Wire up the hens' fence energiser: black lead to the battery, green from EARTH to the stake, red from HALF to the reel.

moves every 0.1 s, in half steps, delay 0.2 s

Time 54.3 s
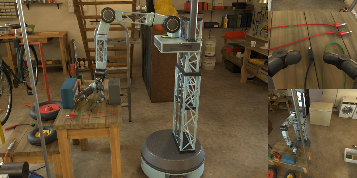C521 R418692683483557420402488512040t500467658i530623658m500530660r470617664e451536748

R499514504500496500500
Rr500506495
R500500500500500500500
hold
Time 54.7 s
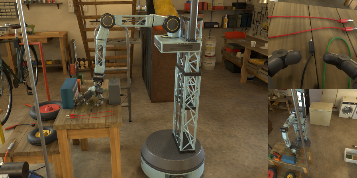C521 R417698684487556418401487506040t500467658i530623659m500530660r470616665e450547749

R500500500t500501500i500502498m500499500r500507493
R499500497t500505500m500496500
R498502493500502500500t500508500m500495500
R499504491t500505500m500495500
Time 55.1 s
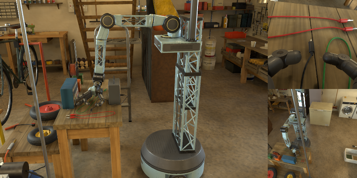C521 R417699684487556418401487506039t500467658i530623659m500530660r470619662e450547749

R499504491500502500500t500503500m500495500
R499504491t500502500m500495500
R500506489500502500500t500502500m500495500
R500506489t500503500
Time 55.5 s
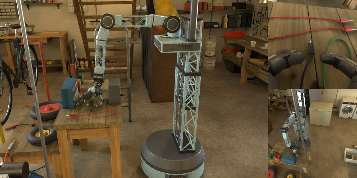C521 R417699682486556418401487508028t500473658i530622659m500524660r470619662e450547748

R499504491500502500500t500504500
R497504490t500502498i500502498m500496498r500505496
R497504490499502502500t500506497i500499501m500489495r500502499
R500506489t500500499i500503498m500500499r500505495
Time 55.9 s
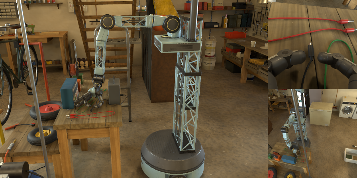C521 R417700680485556418401487509021t500476659i530622659m500520660r470619662e450549747

R500504489500502500500t500501501i500504496m500504502
R498506493t500499501i500503497
R499506497i500503497
R500508500
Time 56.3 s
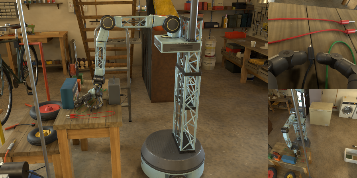C521 R417701678484555418401486510017t500478658i530623659m500518659r470623658e450550747

R500508500
R500510500
R500510500
R500510500
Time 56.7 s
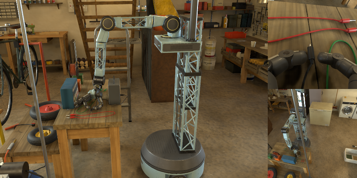C521 R416703678484555418401486510019t500478658i530622659m500520660r470625657e450551746

R502510501r500498502
R500500500r500498502
hold
R500500500
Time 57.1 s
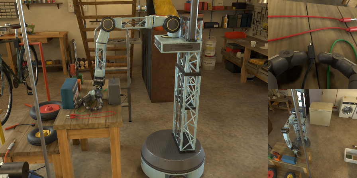C521 R417704678484555418401486510018t500478657i530622659m500520660r470625656e450553746

Rt500500501r500499501
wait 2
R500502500r500500501
R500506500
hold
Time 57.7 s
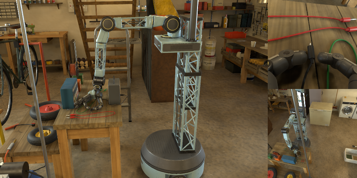C521 R416704678484556418401486510019t500478658i530622659m500520660r470624657e450552746

Rr500501499
Rr500501499
hold
Rt500499500
hold
R499504502t500501500i500502498m500498500r500499500
Rt500505500m500495500
Rm500495500
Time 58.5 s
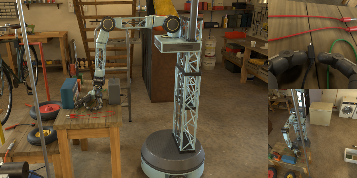C521 R416704678484556418401486510018t500478658i530622659m500520660r470625657e450553746

Rt500505500i500503497m500495500r500501499
Rt500504500m500495500
Rt500504500m500495500
Rt500499499m500499499
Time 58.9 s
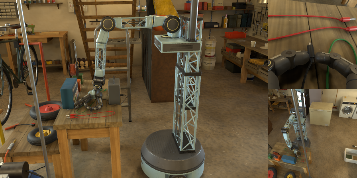C521 R416704678484556419402486510009t500482658i530621660m500514660r470623659e450552746

Rt500506495i500502498m500488492r500499500
Rt500514490i500499501m500477484r500496503
R502504501t500520487i500495504m500470478r500492506
Ri500493505r500490508
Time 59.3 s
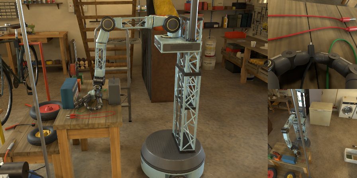C521 R416704678484556419402486510007t500482658i530620661m500512660r470623659e450553746

Rt500521486i500492506m500470479r500490508
Rt500522486i500492505m500469478r500491507
Ri500492505m500469477r500491507
hold
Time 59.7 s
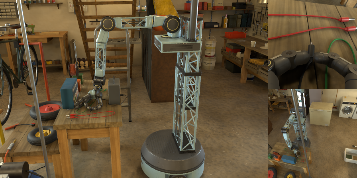C521 R416704678482556419402484510006t500483659i530612667m500512660r470617663e450552747

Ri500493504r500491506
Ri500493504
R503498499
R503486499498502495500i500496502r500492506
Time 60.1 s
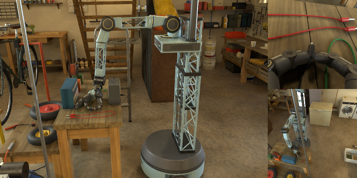C521 R416704678482556419402484510006t500483659i530603672m500512660r470617664e450552747

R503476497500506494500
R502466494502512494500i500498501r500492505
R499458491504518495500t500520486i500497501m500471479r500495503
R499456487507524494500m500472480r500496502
